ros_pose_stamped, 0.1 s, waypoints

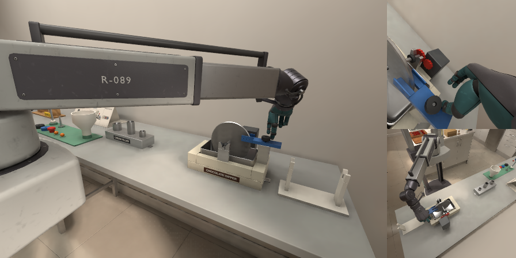R 670 -445 182, 1 0 -100, 100 7 1, 41, tips 15 20 122, 24 76 123, 7 76 123, -9 32 78, -18 32 70. Base. Camera -77 -400 416, 89 34 -31, 36 -93 3
pose: {position: {x: 0.6703, y: -0.4450, z: 0.1824}, orientation: {x: 0.681, y: 0.733, z: 0.002, w: 0.003}}
gripper: {position: 0.0412}
thumb: {thumb_x: 0.0146, thumb_y: 0.0200, thumb_z: 0.1220}
index: {index_x: 0.0237, index_y: 0.0760, index_z: 0.1232}
middle: {middle_x: 0.0066, middle_y: 0.0764, middle_z: 0.1227}
ring: {ring_x: -0.0086, ring_y: 0.0317, ring_z: 0.0782}
little: {little_x: -0.0180, little_y: 0.0323, little_z: 0.0701}
base: {forward: 0.0000, left: 0.0000, turn_left: 0.000}

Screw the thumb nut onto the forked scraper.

pose: {position: {x: 0.6477, y: -0.4487, z: 0.1832}, orientation: {x: 0.681, y: 0.732, z: 0.002, w: 0.004}}
gripper: {position: 0.0439}
thumb: {thumb_x: 0.0146, thumb_y: 0.0181, thumb_z: 0.1224}
index: {index_x: 0.0237, index_y: 0.0765, index_z: 0.1231}
middle: {middle_x: 0.0061, middle_y: 0.0770, middle_z: 0.1225}
ring: {ring_x: -0.0088, ring_y: 0.0309, ring_z: 0.0763}
little: {little_x: -0.0177, little_y: 0.0326, little_z: 0.0708}
base: {forward: 0.0002, left: -0.0008, turn_left: 0.000}
